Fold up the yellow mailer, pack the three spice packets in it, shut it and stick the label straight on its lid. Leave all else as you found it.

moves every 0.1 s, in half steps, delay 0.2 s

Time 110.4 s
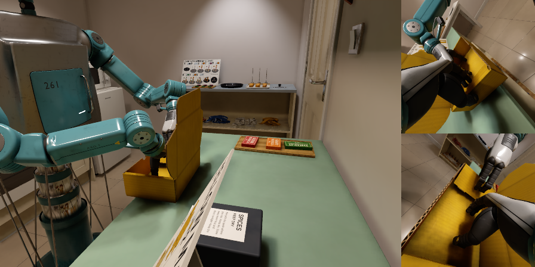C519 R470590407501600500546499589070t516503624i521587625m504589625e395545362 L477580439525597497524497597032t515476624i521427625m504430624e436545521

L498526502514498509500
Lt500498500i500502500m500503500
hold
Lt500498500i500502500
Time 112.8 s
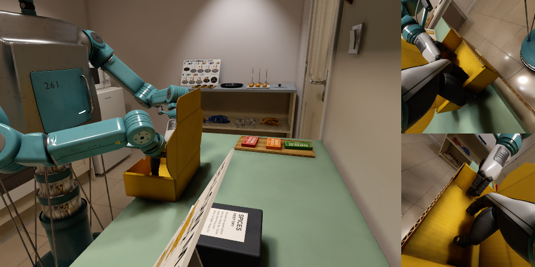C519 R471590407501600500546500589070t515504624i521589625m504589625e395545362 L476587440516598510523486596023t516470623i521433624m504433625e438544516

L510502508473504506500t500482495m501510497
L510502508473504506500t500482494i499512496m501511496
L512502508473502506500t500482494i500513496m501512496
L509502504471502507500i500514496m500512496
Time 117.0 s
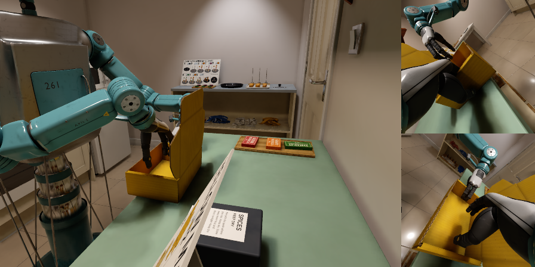C519 R467568400501600500550499586069t515505624i521589625m504589625e394540353 L480588442505596473527524593005t516461622i521441624m504441625e433547521

R490454383507560494500 L563500490t500490496i500505498m501507497
R490456390507558494500 L561500490500496498500t500489496
R494472428503538495500 L541500493i500505498
R498490472 Lt500489496i500505499m500508497
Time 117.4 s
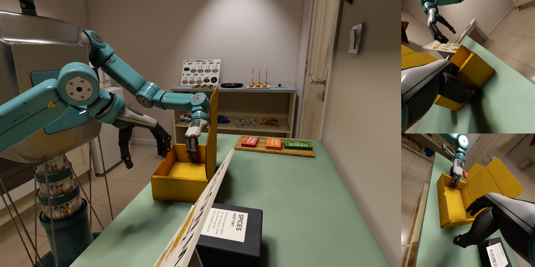C519 R464557376506600504582492557070t515505624i521589625m504589625e380539340 L493588439505596474524524594005t517461622i521440624m504442625e441541512

Lt499491497i500504499m500507497
Lt499494498i500502500m500506498
L500500500
Lt499493498
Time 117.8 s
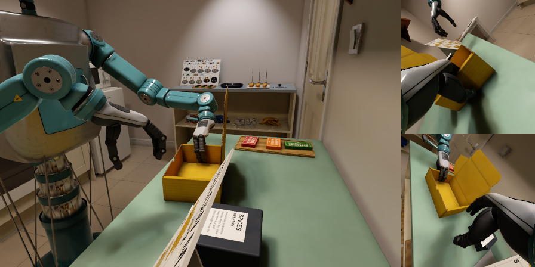C519 R464554367509599504590490542070t515505624i521589625m504589625e375538337 L499588438506596474523524594005t517461622i521440624m504442625e444539508

R498502502 Lt499492498i500503499m500507497
hold
hold
hold
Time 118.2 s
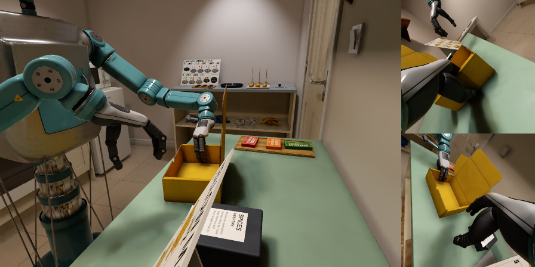C519 R464554367509599504590490542070t515505624i521589625m504589625e375538337 L499588438507596474523524594006t517461623i521440625m504442625e444539508

L498500502500508500500
L498500502500516500500
L500498500500520500500
L500500500500518502500
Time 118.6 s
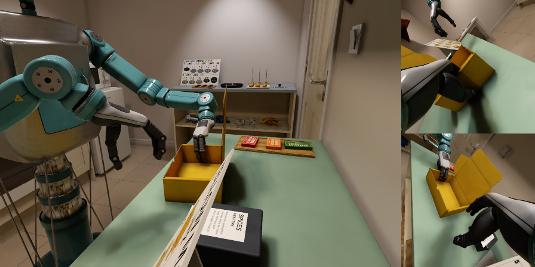C519 R463554367509599504590490542070t515505624i521589625m504589625e375538337 L499588438506596474525524594005t517461623i521440625m504442625e445538507

L500500500500512502500
L500500500500504500500
hold
Lt497492497
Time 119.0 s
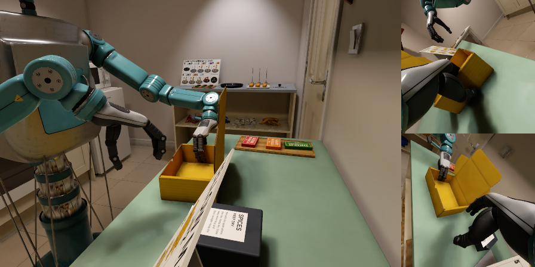C519 R464554367509599504590490542070t515505624i521589625m504589625e375538337 L499588439502596474536524590005t517461623i521440625m504443625e448534503

Lt498494498m501505498
Lt499498500i500501500m500502500
L500498502t500501500i500499500m500499500
Lt500501500i500499500
L500500500t500502500i500498500m500498500
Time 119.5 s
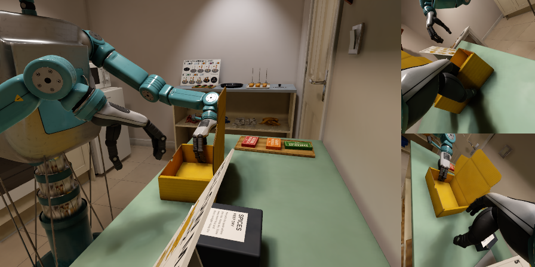C519 R464554367509599504590490542070t515505624i521589625m504589625e375538337 L498588438503596474536524590006t517462624i521439625m504442626e448534503

Lt500502500i500497500m500498500
Lt500507500i500494500m500493500
Lt499513500i500489500m500487499
Lt499518501i500484501m500485500
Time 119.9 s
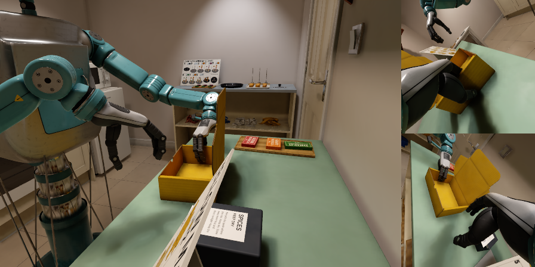C519 R464554367509599504590490542070t515505624i521589625m504589625e375538337 L499588439503596474536524590012t517465624i521436625m504440626e448534503

Lt499520501i500482500m500483500
Lt499519500i500482500m500482500
Lt499513500i500490500
Li500497500
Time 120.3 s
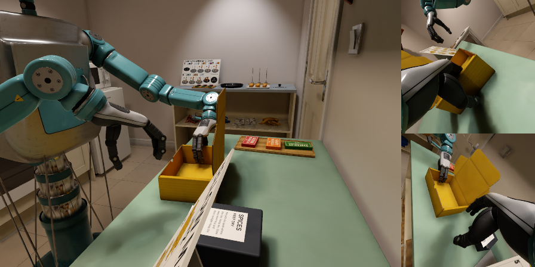C519 R464554367509599504590490542070t515505624i521589625m504589625e375538337 L499587439503596474536524590052t516485625i521417625m504420625e448534503

Lt500503500
hold
hold
L500494500500500502500
L503470503501496512500
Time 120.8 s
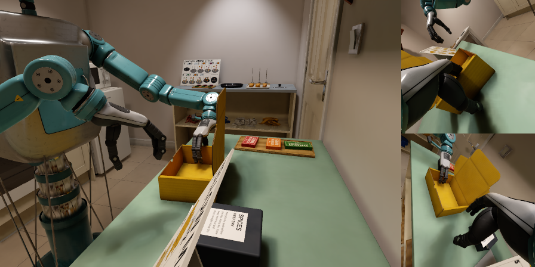C519 R464554367509599504590490542070t515505624i521589625m504589625e375538337 L499587439503596474536524590070t515496624i521411625m504411625e448534503

L506440507499492523500
L506418509497488521500
L502414516494486511500
L505446558500480502500
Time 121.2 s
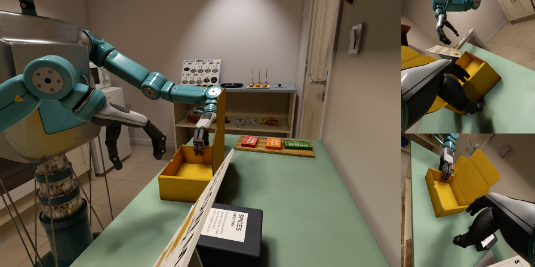C519 R464554367509599504590490542070t515505624i521589625m504589625e375538337 L499579439493596473530528591070t515496624i521411625m504411625e450531503

L511486604506474499500e475516600
L517508630509472496500
L515512632511474495500
L515510630511474495500
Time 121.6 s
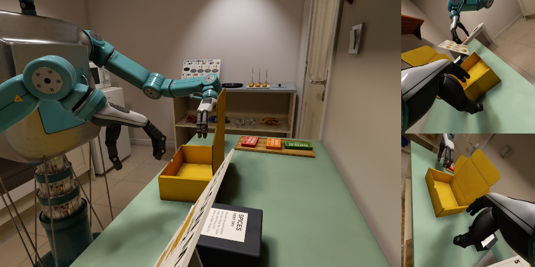C519 R464554367509599504590490542070t515505624i521589625m504589625e375538337 L501570455497596474514526595070t515496624i521411625m504411625e447533517

L515510630509472496500
L517510630509472496500
L516510628511472495500
L516510628511472495500
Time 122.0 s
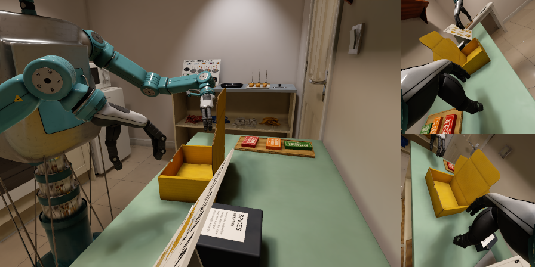C519 R464554367509599504590490542070t515505624i521589625m504589625e375538337 L504572483505598481496519598070t515496624i521411625m504411625e439534537

L517510630511474495500
L517510630511474495500
L517510630511472495500
L517510630513472495500
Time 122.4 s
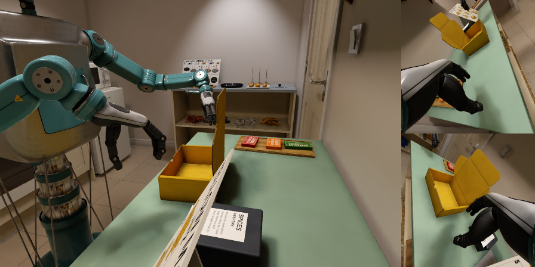C519 R463554367509599504590490542070t515505624i521589625m504589625e375538337 L508574511511599490476512596070t515496624i521411625m504411625e432530550

L516510628514472497500
L516510628511472495500
L516508619511474495500
L511506575507484496500
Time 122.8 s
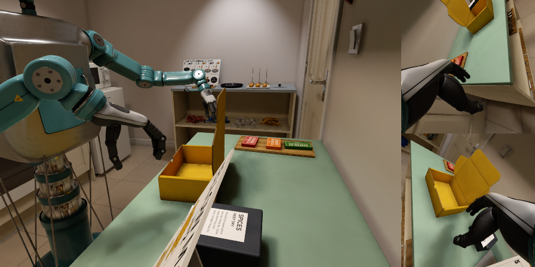C519 R463554367509599504590490542070t515505624i521589625m504589625e375538337 L512576539514599501457505590070t515496624i521411625m504411625e428526557

L504500528504494499500
L500500502
hold
hold
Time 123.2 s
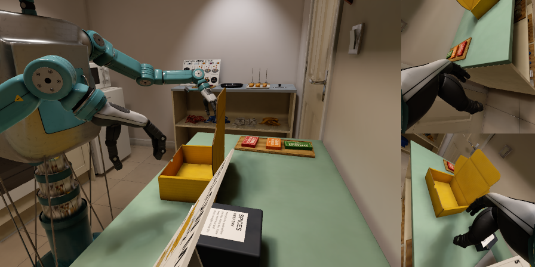C519 R464554367509599504590490542070t515505624i521589625m504589625e375538337 L514577552516598507449502586070t515496624i521411625m504411625e428524559

hold
B500502497
B501508489
B502516478
B504525466
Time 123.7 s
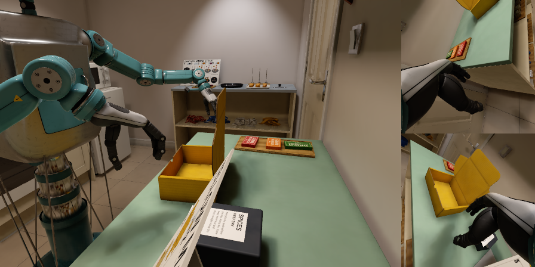C519 R463554366509599504590490542070t515505624i521589625m504589625e375538337 L515577551516598507449502586070t515496624i521411625m504411625e428524559

B505533456
B507540447
R500500502 B508546439
B509550432
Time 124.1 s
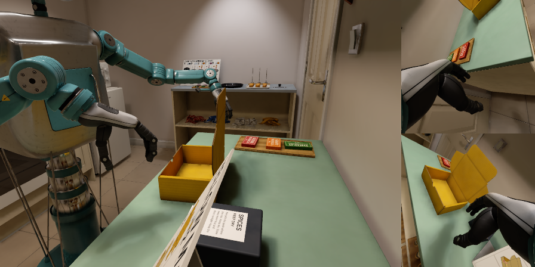C519 R458554366510599503594490531070t515505624i521589625m504589625e368538345 L530577543517598505459502591070t515496624i521411625m504411625e443524560

B510553427
B510555425
B510556424
B511555425
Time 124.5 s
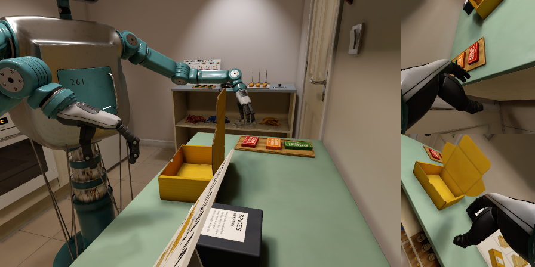C519 R449554366510599501599490510070t515505624i521589625m504589625e357538364 L557577524517598502480502598070t515496624i521411625m504411625e474524559

B510553428
B509550432
B508545438
B507539446
